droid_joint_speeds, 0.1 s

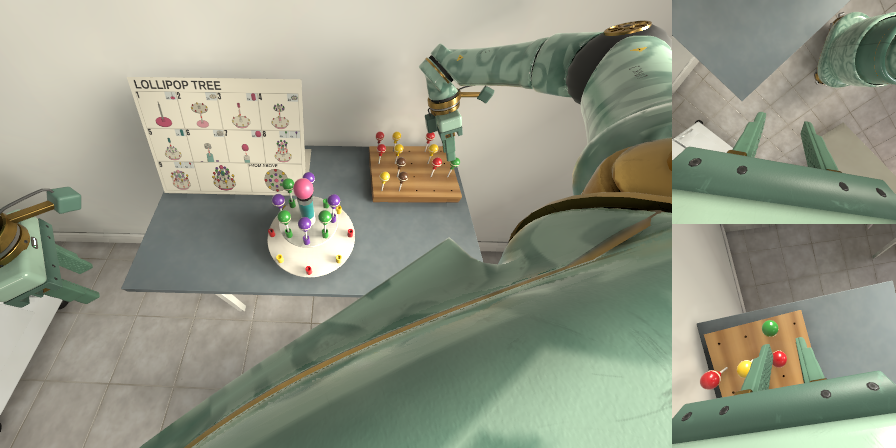R joints 77 66 -100 69 -130 106 -84, 370 -569 132, -39 -18 -90, -78 59 22, 32. L joints 103 47 -111 111 116 -88 -1, 432 219 233, 0 0 -100, -100 -2 0, 48. Torso joints 398. Base. Head -33 60. Camera 103 -37 638, 42 -28 -86, -55 -83 0

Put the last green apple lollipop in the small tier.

[-0.07, -0.10, 0.00, -0.40, 0.08, -0.05, -0.17, 0.71, 0.00, 0.00, 0.00, 0.00, 0.00, 0.00, 0.00, 0.56, 0.000, 0.000, 0.000, 0.00, 0.00, 0.00]
